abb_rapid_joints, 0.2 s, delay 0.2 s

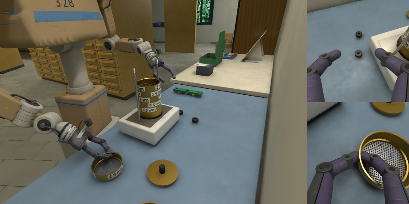R joints -18 27 -44 81 22 -3 108, 285 -231 24, 76 23 -61, 35 -93 8, 0, tips 0 -4 144, 0 8 145. L joints -12 18 -5 107 -32 -30 108, 406 191 183, 70 -44 -57, -53 -85 0, 58, tips 0 37 146, 0 -37 147. Torso joints 667. Base. Camera 617 -617 461, -31 84 -44, 95 32 -6
T_ROB_R: MoveAbsJ [-18.3,26.7,-43.5,80.8,21.7,-3.0,108.1], vmax, fine, tool0;
T_ROB_R: g_MoveTo 0.0;
T_ROB_R: Set_thumb [0.0,-4.0,144.3];
T_ROB_R: Set_index [0.0,8.1,145.2];
T_ROB_L: MoveAbsJ [-11.8,17.9,-5.4,106.8,-32.3,-29.5,108.3], vmax, fine, tool0;
T_ROB_L: g_MoveTo 57.9;
T_ROB_L: Set_thumb [0.0,37.3,146.0];
T_ROB_L: Set_index [0.0,-37.2,146.9];
Set_torso [666.8];
Set_base [0.0,0.0,0.0];

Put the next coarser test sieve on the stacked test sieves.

T_ROB_R: MoveAbsJ [-19.6,28.3,-43.2,85.2,21.9,-5.5,107.5], vmax, fine, tool0;
T_ROB_R: Set_thumb [0.0,20.3,127.6];
T_ROB_R: Set_index [0.0,-29.4,118.9];
T_ROB_L: g_MoveTo 58.2;
T_ROB_L: Set_thumb [0.0,37.1,146.0];
T_ROB_L: Set_index [0.0,-37.4,146.9];
Set_base [0.1,-0.2,0.0];
